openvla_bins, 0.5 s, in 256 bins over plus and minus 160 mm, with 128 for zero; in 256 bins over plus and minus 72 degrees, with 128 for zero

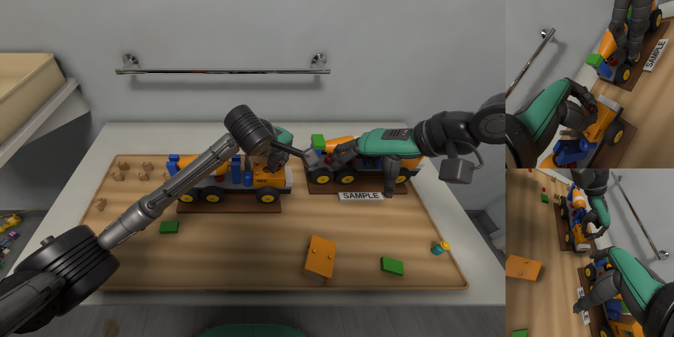R 221 20 467, 0 64 77, -78 -48 40, 96, tips 15 -12 123, 23 106 124, 6 104 125, -10 40 66, -21 39 59. L 60 -10 558, 1 60 80, -50 70 -51, 13, tips 14 -31 124, 24 -60 126, 6 -59 125, -10 -43 56, -22 -42 51. Base. Head 0 43. Camera 1292, 0 -64 -77

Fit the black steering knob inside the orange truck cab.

158 144 129 128 134 135 199 128 142 129 128 117 130 128 117 128 128 128 128 128 128 128 127 127 127 128 128 128 36 125 143 132 130 118 131 128 122 130 128 128 128 128 128 128 128 128 128 128 128
